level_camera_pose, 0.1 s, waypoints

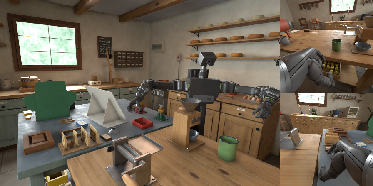R -27 341 1017, 17 81 -56, -96 0 -28, 25, tips 13 13 90, 13 65 91, 5 37 62, -9 34 55, -18 33 50. L 702 329 935, -56 81 19, 32 0 95, 25, tips 13 -13 90, 14 -66 91, 5 -37 62, -8 -34 55, -18 -33 50. Base. Camera 491, 0 20 98, 100 -2 0
R493585504517581444404500472025t500500500i500500500m500500500r500500500l500500500 L676582484444581519532500595025t500500500i500500500m500500500r500500500l500500500 B500500500

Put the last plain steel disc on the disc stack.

R480592506507581442401500489025i500501501m500499500r500500499l499500500 L676582484444581519532500595026t500500501i499500501m500500499l501500499 B501500500
